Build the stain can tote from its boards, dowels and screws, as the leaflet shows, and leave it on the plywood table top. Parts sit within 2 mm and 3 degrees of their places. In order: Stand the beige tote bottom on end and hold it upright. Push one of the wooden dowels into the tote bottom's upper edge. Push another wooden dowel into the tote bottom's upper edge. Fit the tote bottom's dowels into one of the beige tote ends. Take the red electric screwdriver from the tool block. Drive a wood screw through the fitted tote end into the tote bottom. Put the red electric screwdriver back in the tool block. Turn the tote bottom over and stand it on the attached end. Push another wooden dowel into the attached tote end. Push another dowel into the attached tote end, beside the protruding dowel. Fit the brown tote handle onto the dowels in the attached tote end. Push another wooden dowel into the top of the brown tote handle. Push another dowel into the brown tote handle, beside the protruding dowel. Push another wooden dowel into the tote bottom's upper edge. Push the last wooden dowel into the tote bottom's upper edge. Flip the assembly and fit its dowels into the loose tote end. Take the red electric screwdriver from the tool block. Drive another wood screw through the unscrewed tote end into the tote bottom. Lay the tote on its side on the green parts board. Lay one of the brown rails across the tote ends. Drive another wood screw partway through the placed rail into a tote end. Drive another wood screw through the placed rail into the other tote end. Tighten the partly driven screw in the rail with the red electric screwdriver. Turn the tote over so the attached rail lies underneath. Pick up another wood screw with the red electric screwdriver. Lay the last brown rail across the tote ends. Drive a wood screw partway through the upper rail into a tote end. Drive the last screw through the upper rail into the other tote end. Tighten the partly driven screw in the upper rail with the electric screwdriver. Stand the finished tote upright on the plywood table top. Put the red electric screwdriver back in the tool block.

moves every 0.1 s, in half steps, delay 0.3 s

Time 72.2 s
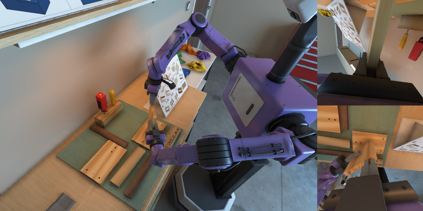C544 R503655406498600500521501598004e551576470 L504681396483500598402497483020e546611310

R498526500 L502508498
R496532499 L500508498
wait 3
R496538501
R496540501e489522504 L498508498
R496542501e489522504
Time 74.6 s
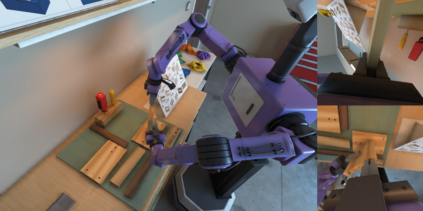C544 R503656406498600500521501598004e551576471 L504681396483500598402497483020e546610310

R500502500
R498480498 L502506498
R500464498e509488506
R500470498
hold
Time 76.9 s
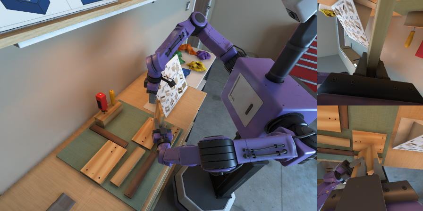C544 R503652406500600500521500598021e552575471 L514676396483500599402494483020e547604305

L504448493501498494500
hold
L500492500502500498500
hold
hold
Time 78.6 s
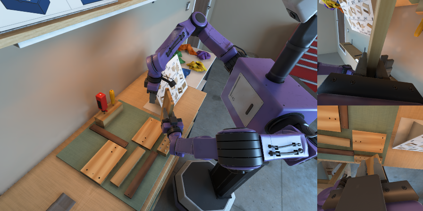C544 R503652406500600500521500598021e552575471 L522657396483500598402497483020e551587299

R501500506 B500500450
L501498506 B500500440
B500500432
R502500500500502500500 B500500426
R502500500 L502500500 B500500421
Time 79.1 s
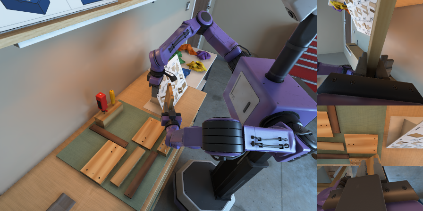C544 R507652421500600500532500595021e561575478 L524657409494500600400498494020e544587307

B500500418
B500500418
L502498500 B500500420
B500500424
B500500430
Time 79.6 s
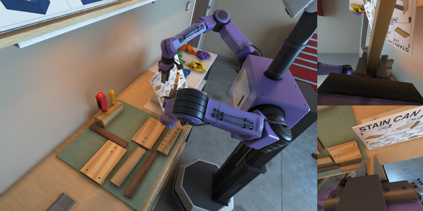C544 R522652453500600500557500582021e589575493 L536657437522500598402497522020e527588333

B500500439
B500500449
B500500460
R499498496 B500500472
L497498495 B500500485
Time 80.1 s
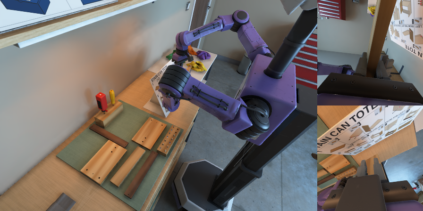C544 R544652478500600500576500565021e619575500 L553657459545500589411497545020e518587362

R497498495
R497500497502498500500
hold
hold
hold
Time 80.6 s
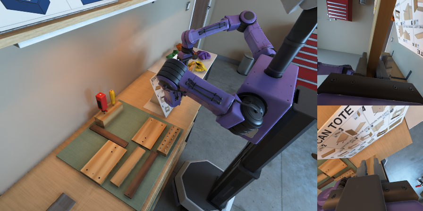C544 R551652484500600500580500560021e630575501 L559657464551500586414497551020e517587372

hold
B498500503
B494500513
B489500527
R501498494 L501498494 B483499541
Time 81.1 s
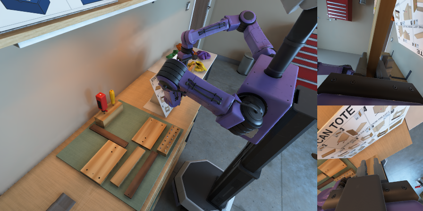C544 R550652484500600501579500561021e629575501 L558657464551500586414497551020e517587371

B478499552
B473499562
R501496496 L501496496 B470498569
R500498498 B468498577
L500498498 B466497580
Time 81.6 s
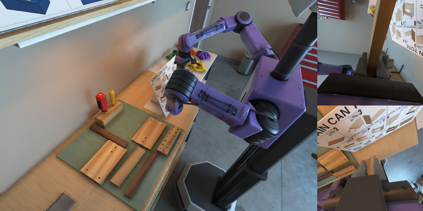C544 R544653468500600501571500570021e622575496 L555657450540500592408498540020e524587356

B465497580
B466497578
B468498573
B471498567
B475498559
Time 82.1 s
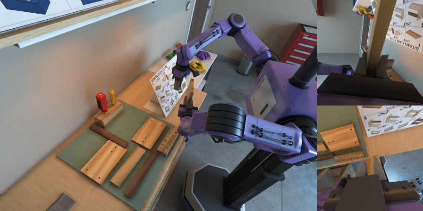C544 R538652432500600501549500587021e606575481 L553657417513500599401498513020e549587320

L499500504 B479499549
B484499536
R499500504 L499500504 B490499523
B496500512
R499502506 L499500506 B503500511
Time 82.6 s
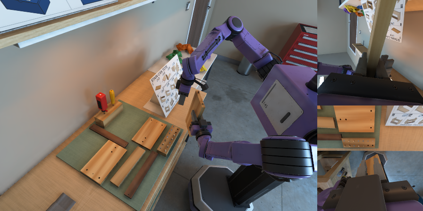C544 R541652404499600501530500596021e596575465 L559657393492500600400497492020e578587295

B511500523
R496502499 L496500499 B518500542
B524501558
B529501569
R498500491 B531502575
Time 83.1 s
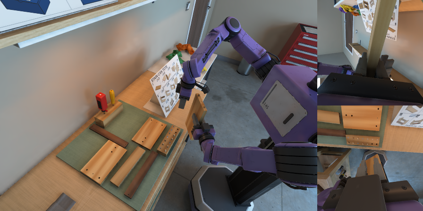C544 R539652398499600500523500597021e591575461 L558656388485500599401497485020e583587290

B531502575
L502498500 B530502572
B527501561
B521501550
R503498503 B514501533
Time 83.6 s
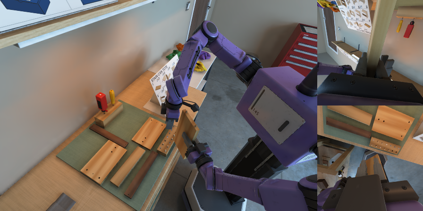C544 R520653363499600500499500600021e558575439 L541657358462500593408498462020e590587271

R505498505
R504496509 L504496509 B504500494
B507500477
B514500461
R493504503 B519499448
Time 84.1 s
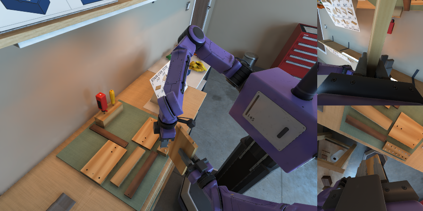C544 R515653343499600501487499599021e539574421 L536657340451499587413498451020e596587260

R492506500 B523499437
L496502501 B526499430
B528498426
R505498505 B529498423
B528498426
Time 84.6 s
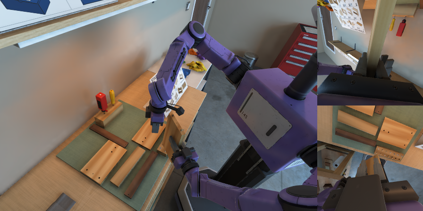C544 R505653363499600500503500600021e542574433 L525657357466500594406498466020e575587265

B526499433
B522499441
R503498497 B517499453
B512500467
R505496497 L505496497 B506500484
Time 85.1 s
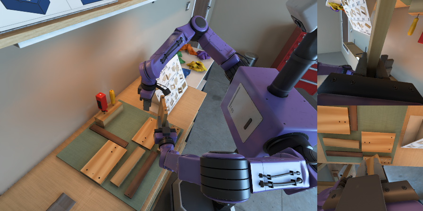C544 R496653395500600500528500596021e550574454 L514657384491500600400498491020e538587283

R501498494
hold
R501498494
hold
hold
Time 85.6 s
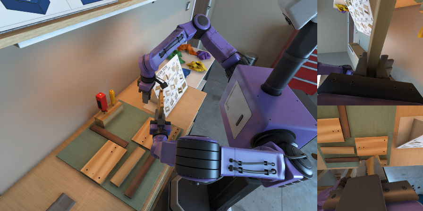C544 R495653405499600500536500593021e554574461 L512657393499500600400498499020e525587292

hold
hold
hold
R500500498500500500479 L500474498
R500500500 L500454498503500497500
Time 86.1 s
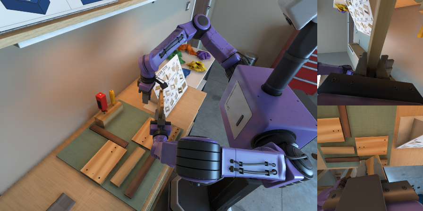C544 R495652405499600500536500593021e554574460 L512657392499500600400498499020e525587292

L504456491509500486500
L508480481516500475500
L507502469522500466500
L502512462525500460500
L497516456525500460500
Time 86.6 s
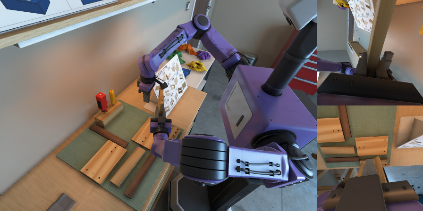C544 R495652405499600500536500593000e554574460 L513651392499497600400502499020e527583290

L495518458525500460500
L490518459525500460500
L488516461525502460500
L484516460523502460500
L478516460523500460500
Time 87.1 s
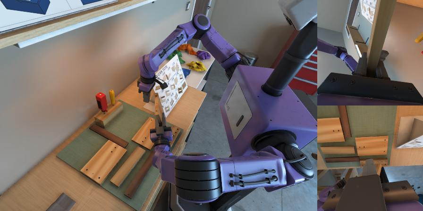C544 R495652404499600500536500593000e554574460 L513654383495480598405531501020e525593285

L476518462523500460500
L471516465525500460500
L468516467525500460500
L464514466525500460500
L460516467525500460500
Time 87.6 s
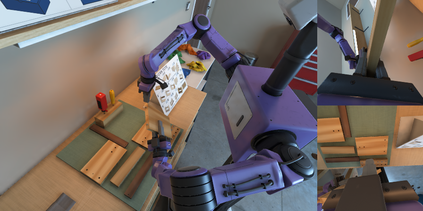C544 R495652404499600500536500593000e554574460 L508658374488466593418557510020e524603281

L458516466523500460500
L458516468523500460500
L456514468523498460500
L453514469525498460500
L451512471525500460500
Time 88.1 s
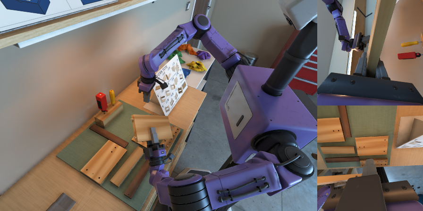C544 R495652404499600500536500593000e554574460 L500661367476455586439576523020e525612280

L449512472525500460500
L447512472523500460500
L445514472523500460500
L443512471523500460500
L445512472525500460500
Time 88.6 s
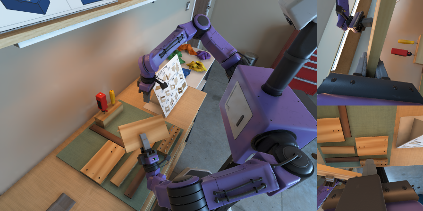C544 R495652404499600500536500593000e554574460 L490664360461449577463585538020e525618281

L442512473525498460500
L442512473523498460500
L440512473523500460500e499498506
L440510473523500460500
R498502498 L440512475525500460500
